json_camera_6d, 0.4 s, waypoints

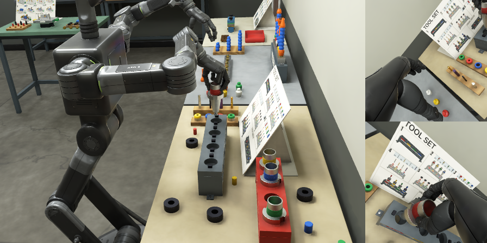R 127 -132 1506, 6 89 46, 99 2 -16, 31, tips 16 22 124, 25 67 126, 7 69 126, -10 43 56, -22 42 51. L 82 -382 1782, 7 89 46, -88 -16 45, 96, tips 15 12 123, 21 -106 124, 4 -106 125, -13 -107 122, -28 -104 102. Base. Camera 832, -7 -88 -46
{"right": {"position": [0.127, -0.132, 1.506], "rotation": [0.150, -0.465, 0.873, 0.987, 0.015, -0.162], "gripper": 0.031, "thumb": [0.016, 0.022, 0.124], "index": [0.025, 0.067, 0.126], "middle": [0.007, 0.069, 0.126], "ring": [-0.010, 0.043, 0.056], "little": [-0.022, 0.042, 0.051]}, "left": {"position": [0.082, -0.382, 1.782], "rotation": [-0.473, 0.432, -0.768, -0.879, -0.165, 0.448], "gripper": 0.096, "thumb": [0.015, 0.012, 0.123], "index": [0.021, -0.106, 0.124], "middle": [0.004, -0.106, 0.125], "ring": [-0.013, -0.107, 0.122], "little": [-0.028, -0.104, 0.102]}, "base": [0.000, 0.000, 0.000]}

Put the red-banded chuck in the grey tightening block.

{"right": {"position": [0.128, -0.114, 1.517], "rotation": [0.170, -0.425, 0.889, 0.983, 0.016, -0.181], "gripper": 0.016, "thumb": [0.019, 0.060, 0.109], "index": [0.021, 0.045, 0.118], "middle": [0.005, 0.049, 0.118], "ring": [-0.011, 0.042, 0.056], "little": [-0.022, 0.042, 0.051]}, "left": {"position": [0.082, -0.382, 1.782], "rotation": [-0.472, 0.434, -0.767, -0.879, -0.165, 0.448], "gripper": 0.096, "thumb": [0.015, 0.012, 0.123], "index": [0.021, -0.106, 0.124], "middle": [0.004, -0.106, 0.125], "ring": [-0.013, -0.107, 0.122], "little": [-0.028, -0.104, 0.102]}, "base": [0.000, 0.000, 0.000]}
